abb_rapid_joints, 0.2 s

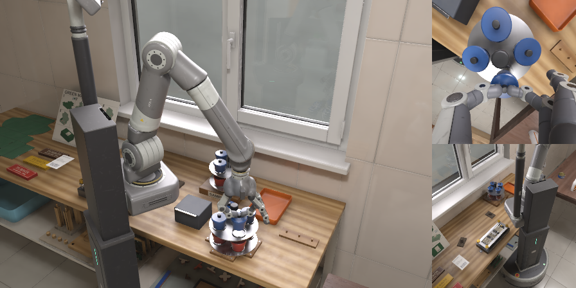R joints 72 13 28 138 -21 37 -19, 310 -248 171, 0 0 -100, 91 -41 0, 7, tips 0 -15 157, 30 95 176, 0 15 160, -30 95 176. Torso joints 786. Base. Camera -344 -1212 1098, 44 76 -48, 86 -50 0
MoveAbsJ [71.7,12.6,28.5,137.6,-20.6,36.8,-19.4], vmax, fine, tool0;
g_MoveTo 6.8;
Set_thumb [0.0,-14.9,157.1];
Set_index [30.3,94.9,176.0];
Set_middle [0.0,15.2,159.6];
Set_ring [-30.3,94.9,175.8];
Set_torso [786.2];
Set_base [0.0,0.0,0.0];

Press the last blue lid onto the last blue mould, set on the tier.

MoveAbsJ [69.3,15.6,26.2,138.2,-22.6,32.6,-15.4], vmax, fine, tool0;
g_MoveTo 0.0;
Set_thumb [0.0,-1.9,149.7];
Set_index [30.3,94.5,176.1];
Set_middle [0.0,-7.1,146.1];
Set_ring [-30.3,95.0,175.7];
